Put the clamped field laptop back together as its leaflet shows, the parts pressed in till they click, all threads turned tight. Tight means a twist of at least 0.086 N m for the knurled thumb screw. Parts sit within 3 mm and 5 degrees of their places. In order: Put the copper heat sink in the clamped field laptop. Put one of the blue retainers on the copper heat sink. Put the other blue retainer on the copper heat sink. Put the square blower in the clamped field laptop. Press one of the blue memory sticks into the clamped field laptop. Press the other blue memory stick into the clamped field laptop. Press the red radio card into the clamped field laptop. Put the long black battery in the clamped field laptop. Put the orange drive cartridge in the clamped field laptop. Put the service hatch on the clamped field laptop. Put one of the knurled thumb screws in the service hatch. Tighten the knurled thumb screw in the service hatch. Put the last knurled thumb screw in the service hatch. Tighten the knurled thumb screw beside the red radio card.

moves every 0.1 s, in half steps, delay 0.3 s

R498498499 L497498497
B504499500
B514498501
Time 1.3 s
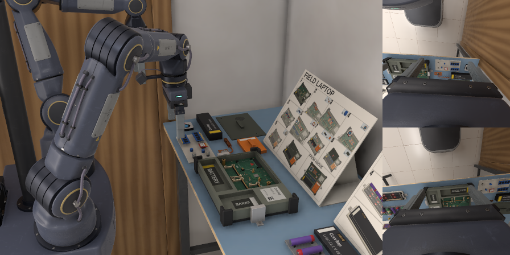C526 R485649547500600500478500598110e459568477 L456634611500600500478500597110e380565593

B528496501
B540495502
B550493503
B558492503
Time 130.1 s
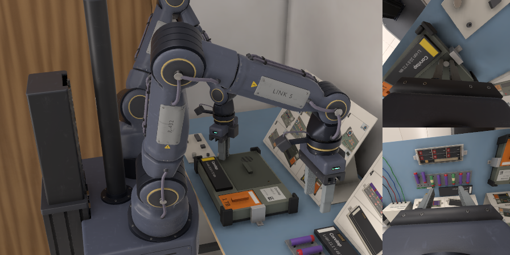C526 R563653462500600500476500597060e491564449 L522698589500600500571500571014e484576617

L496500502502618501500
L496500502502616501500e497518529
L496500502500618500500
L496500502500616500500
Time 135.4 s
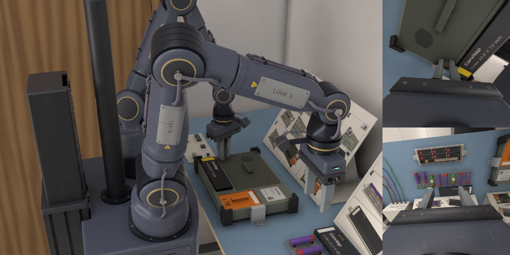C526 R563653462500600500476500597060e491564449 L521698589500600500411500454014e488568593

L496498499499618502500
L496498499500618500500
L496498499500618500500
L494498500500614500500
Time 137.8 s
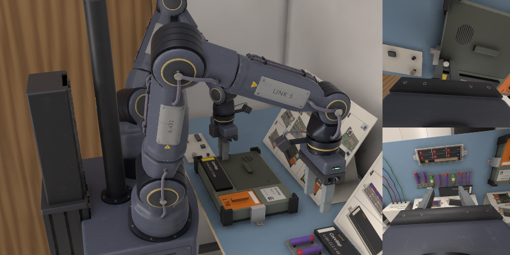C526 R563653462500600500476500597060e491564449 L521698589500600500535500406014e482583626

L498500499500492500500
L498500499500450500500e502498494
L498498499500406500500
L498498499500384500500
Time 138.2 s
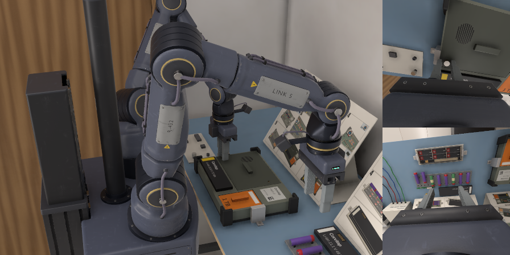C526 R563653462500600500476500597060e491564449 L521698589500600500536500407022e482583626

L498498499500380500500
L497500500500380500500
L499500502500380500500
L497498500500380500500
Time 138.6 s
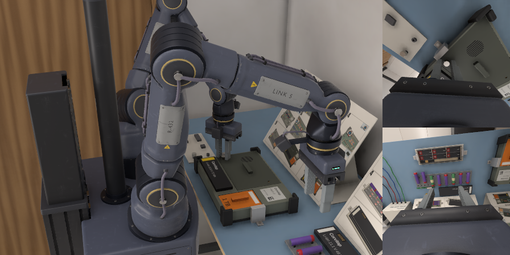C526 R563653462500600500476500597060e491564449 L521698589500600500591500459022e483580622

L498498499500382500500
L498498499500382500500e506490481
L500498500500382500500
L497498500500380500500
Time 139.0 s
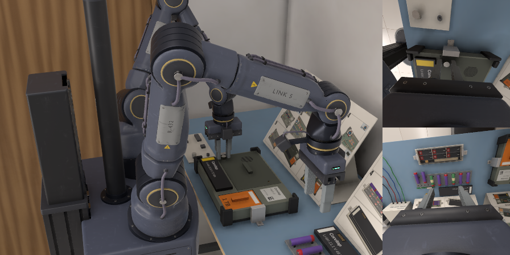C526 R563653462500600500476500597060e491564449 L521698589500600500589500545022e483576616

L497500500500380500500
L497500500500382500500
L500498500500380500500
L498498499500380500500
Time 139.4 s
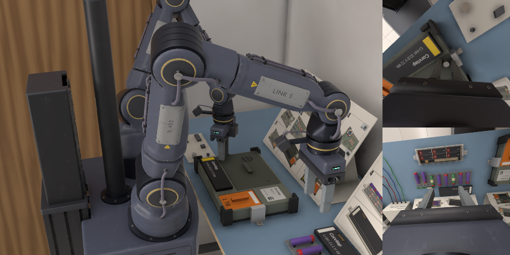C526 R563653462500600500476500597060e491564449 L521698589500600500522500597022e484574611

L498498499500382500500
L497500500500382500500
L499500502500378500500
L497498500500378500500e506492474
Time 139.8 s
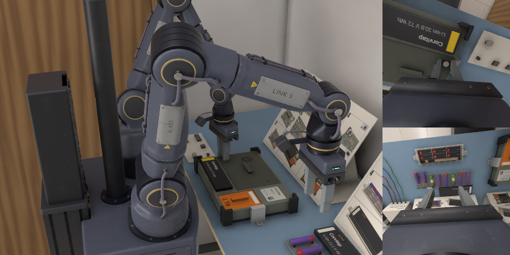C526 R563653462500600500476500597060e491564449 L521698589500600500439500579022e486571605

L498498499500382500500
L497500500500382500500
L499500502500380500500
L500498500501380498500
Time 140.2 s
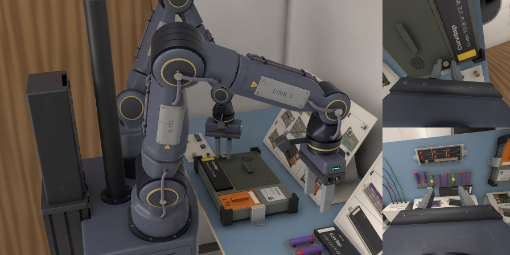C526 R563653462500600500476500597060e491564449 L521698589500600500400500502022e487569598

L498498499501378498500
L496500499500382500500
L497500500500392500478e511498444
L499498502500428500500
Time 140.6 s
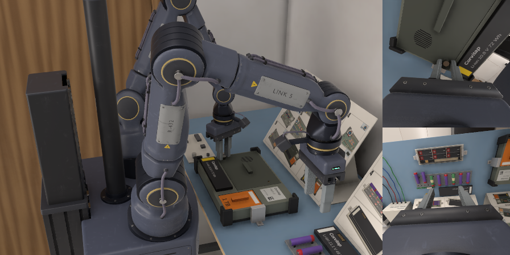C526 R563653462500600500476500597060e491564449 L521698589500600500436500423022e489568589

hold
hold
hold
hold
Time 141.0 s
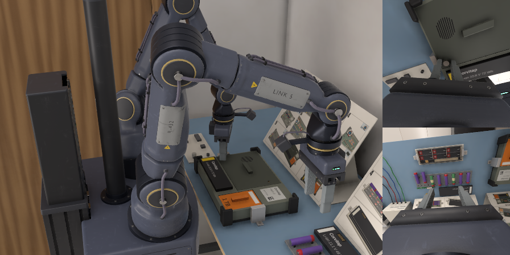C526 R563653462500600500476500597060e491564449 L521698589500600500484500401022e490567582

hold
hold
L497500500500548500500
L497500500500596500500
L497500500500616500500
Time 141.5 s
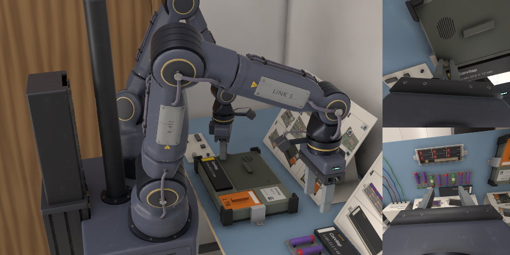C526 R563653462500600500476500597060e491564449 L521698589500600500483500401014e490567582

L498500499498616499500
L498500499498616499500
L497500497500616500500
L496500499500618500500
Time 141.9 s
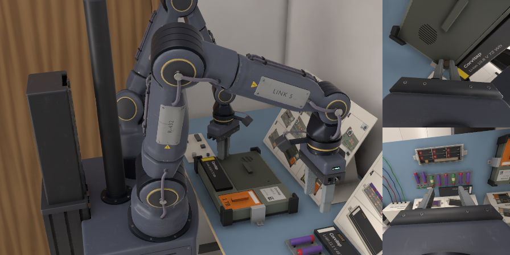C526 R563653462500600500476500597060e491564449 L521698589500600500419500441014e489568589

L496500499500616500500
L496500499499616502500
L494500498499616502500
L494500498500616500500
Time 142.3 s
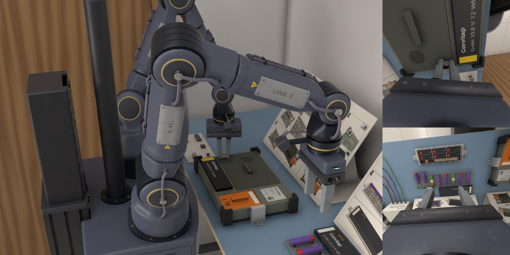C526 R563653462500600500476500597060e491564449 L522698589500600500403500524014e487569597

L494500498500614500500
L493500499499614502500
L493500499499618502500
L494500500500616503500
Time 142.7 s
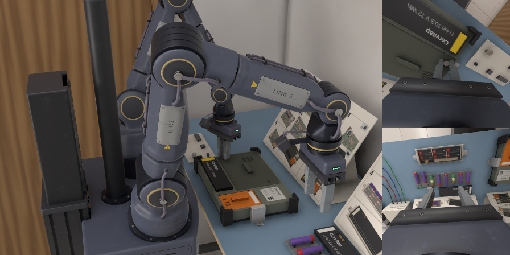C526 R563653462500600500476500597060e491564449 L522698589501600500454500589014e486571603

L494500500500618503500e496516536
L494500500499618502500
L494500500500616500500
L494500500500618500500
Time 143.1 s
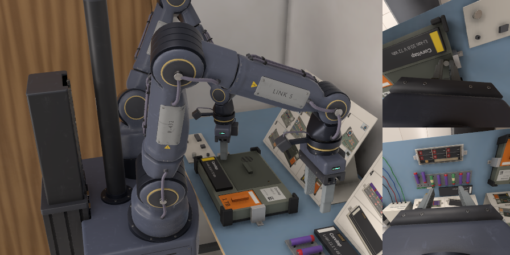C526 R563653462500600500476500597060e491564449 L522698589500600500538500592014e485573610

L494500500502616501500
L496500502502618501500
L496500502500618500500
L496500502500614500500
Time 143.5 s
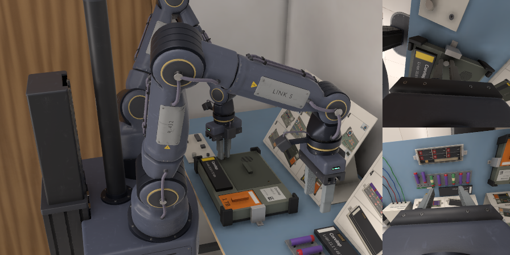C526 R563653462500600500476500597060e491564449 L522698589500600500595500531014e484576616

L496500502500616500500
L496500502500616500500
L496500502500606500510
L496500502500570500508
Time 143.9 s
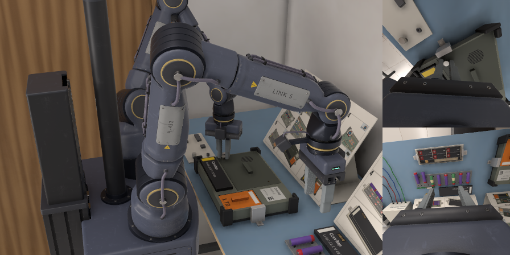C526 R563653462500600500476500597060e491564449 L521698589500600500585500447014e483579621

hold
hold
hold
hold
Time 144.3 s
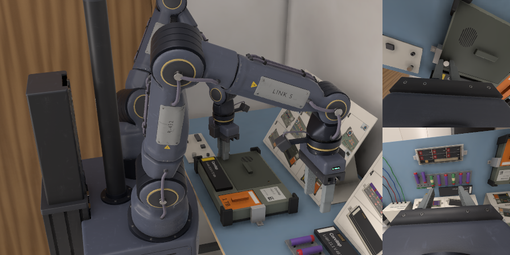C526 R563653462500600500476500597060e491564449 L521698589500600500547500412014e482581624

L498500499500492500500
L498498499500452500500e504498495
L498498499500408500500
L498500499500388500500
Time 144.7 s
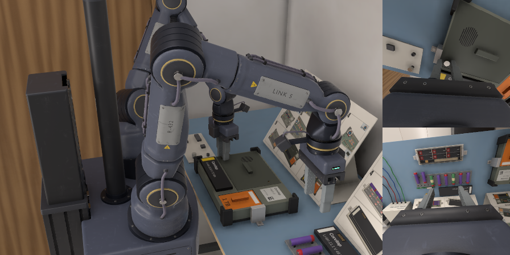C526 R563653462500600500476500597060e491564449 L521698589500600500549500413022e482581624

L498500499500380500500
L497498500500382500500
L499498502500382500500
L499498502502384501500
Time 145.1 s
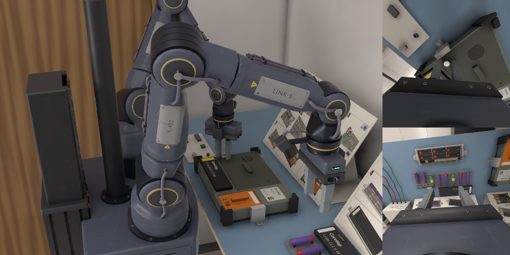C526 R563653462500600500476500597060e491564449 L521698589500600500598500482022e483578620

L498500499500384500500
L498500499500382500500
L498498499500380500500
L499498502500380500500
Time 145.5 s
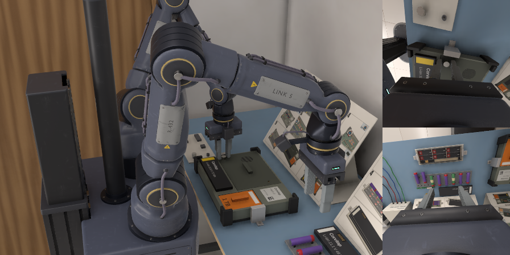C526 R563653462500600500476500597060e491564449 L521698589500600500584500554022e484575614

L497500500500384500500e504492480
L497500500500382500500
L498498499500384500500
L498498499500380500500
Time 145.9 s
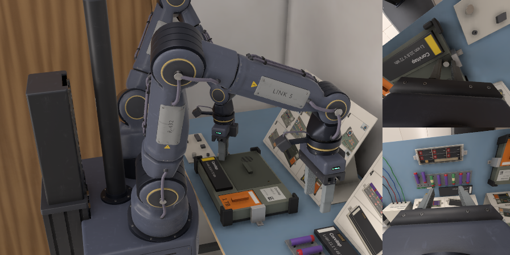C526 R562653462500600500476500597060e491564449 L521698589500600500512500599022e485573609

L500500500500384500500
L499500502500384500500
L497498500500382500500
L498498499500382500500
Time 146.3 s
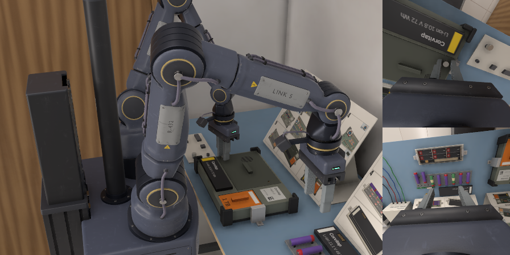C526 R563653462500600500476500597060e491564449 L521698589500600500432500573022e486570602

L497500500500384500500
L499500502501384498500
L497498500501390498478e506494468
L498498499500430500500
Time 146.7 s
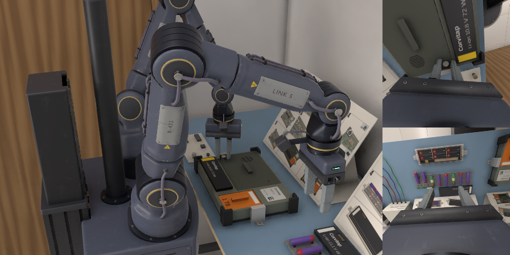C526 R563653462500600500476500597060e491564449 L521698589500600500400500495022e488569595

hold
hold
hold
L497500500500500500500
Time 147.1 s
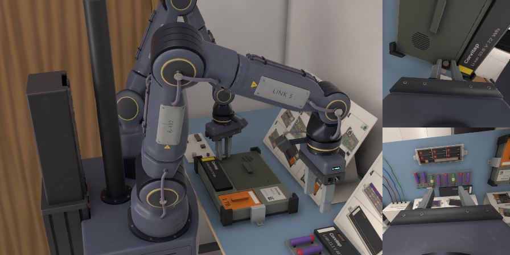C526 R563653462500600500476500597060e491564449 L521698589500600500416500445022e489568590

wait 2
L497500500500546500500
L497500500500590500500
L496500499500606500500
L496500499500610500500
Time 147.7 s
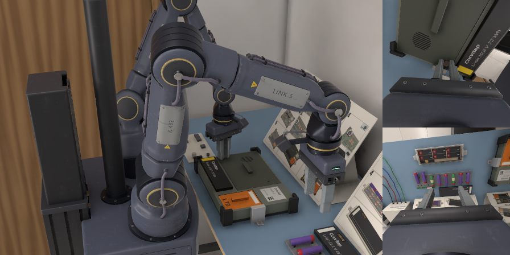C526 R563653462500600500476500597060e491564449 L521698589500600500414500449014e489568591

L496500499500612500500
L496500499500610500500
L496498499499608502500
L496498499499608502500
